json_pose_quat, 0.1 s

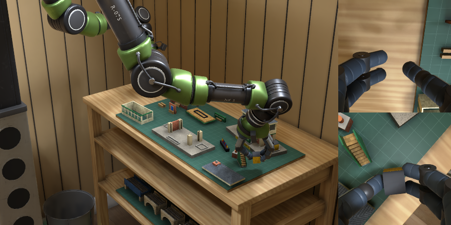R 518 -380 69, 31 12 -94, 71 -68 15, 18, tips 0 -18 145, 12 17 147, -12 17 146. L 575 268 92, 0 0 -100, -7 -100 0, 18, tips 0 18 145, 12 -17 147, -12 -17 147. Base. Camera -471 -1318 862, 53 73 -44, 81 -59 -1
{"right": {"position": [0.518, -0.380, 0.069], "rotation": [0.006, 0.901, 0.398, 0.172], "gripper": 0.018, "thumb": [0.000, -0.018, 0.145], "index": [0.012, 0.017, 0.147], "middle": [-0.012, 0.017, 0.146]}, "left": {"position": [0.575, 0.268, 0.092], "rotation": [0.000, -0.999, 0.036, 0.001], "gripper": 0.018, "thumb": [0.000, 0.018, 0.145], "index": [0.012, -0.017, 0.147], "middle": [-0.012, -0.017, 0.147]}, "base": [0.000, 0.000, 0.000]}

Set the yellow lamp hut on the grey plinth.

{"right": {"position": [0.514, -0.368, 0.100], "rotation": [0.072, 0.833, 0.499, 0.227], "gripper": 0.004, "thumb": [0.000, -0.013, 0.143], "index": [0.012, 0.013, 0.145], "middle": [-0.012, 0.013, 0.145]}, "left": {"position": [0.574, 0.268, 0.092], "gripper": 0.017, "thumb": [0.000, 0.017, 0.145], "index": [0.012, -0.016, 0.146]}}
